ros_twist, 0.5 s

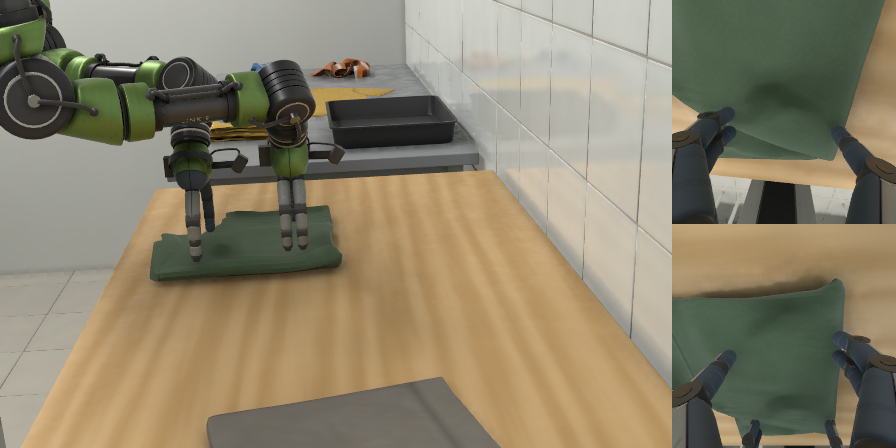R 459 -74 54, 1 3 -100, -15 -99 -3, 106, tips 0 -62 145, 12 60 147, -12 62 147. L 312 -52 45, 1 3 -100, -16 -99 -3, 105, tips 0 61 145, 12 -61 147, -12 -61 147. Base. Camera 253 -1423 500, 19 93 -31, 98 -21 -5

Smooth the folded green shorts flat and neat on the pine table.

right_twist: {linear: {x: 0.066, y: -0.012, z: -0.001}, angular: {x: 0.00, y: 0.00, z: 0.00}}
right_gripper: {position: 0.106}
right_thumb: {thumb_x: 0.000, thumb_y: 0.000, thumb_z: 0.000}
right_index: {index_x: 0.000, index_y: 0.002, index_z: 0.000}
right_middle: {middle_x: 0.000, middle_y: -0.002, middle_z: 0.000}
left_twist: {linear: {x: 0.067, y: -0.012, z: 0.000}, angular: {x: 0.00, y: 0.00, z: 0.00}}
left_gripper: {position: 0.107}
left_thumb: {thumb_x: 0.000, thumb_y: 0.003, thumb_z: 0.000}
left_index: {index_x: 0.000, index_y: 0.000, index_z: 0.000}
left_middle: {middle_x: 0.000, middle_y: 0.000, middle_z: 0.000}
cmd_vel: {linear: {x: 0.000, y: 0.000}, angular: {z: 0.000}}
